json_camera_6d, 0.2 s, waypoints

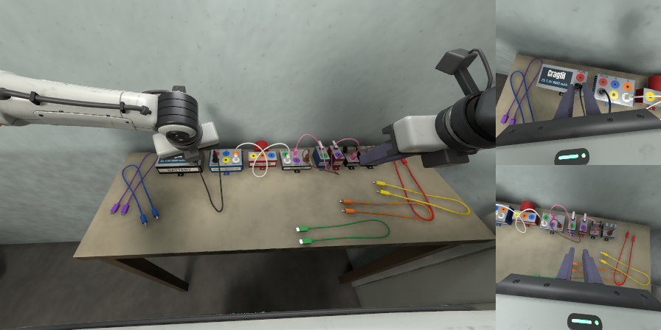R 280 -13 406, -2 21 98, 100 -3 3, 21. L -160 -25 538, -19 20 96, 93 -28 24, 21. Base. Head -2 50. Camera 1339, 0 -65 -76
{"right": {"position": [0.280, -0.013, 0.406], "rotation": [-0.039, -0.977, 0.211, 0.999, -0.034, 0.030], "gripper": 0.021}, "left": {"position": [-0.160, -0.025, 0.538], "rotation": [-0.322, -0.937, 0.137, 0.928, -0.284, 0.240], "gripper": 0.021}, "base": [0.000, 0.000, 0.000], "head": [-0.040, 0.869]}

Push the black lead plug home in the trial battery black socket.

{"right": {"position": [0.280, -0.013, 0.406], "rotation": [-0.055, -0.976, 0.209, 0.998, -0.047, 0.039], "gripper": 0.021}, "left": {"position": [-0.161, -0.024, 0.538], "rotation": [-0.332, -0.934, 0.134, 0.924, -0.293, 0.246], "gripper": 0.000}, "base": [0.000, 0.000, 0.000], "head": [-0.040, 0.868]}
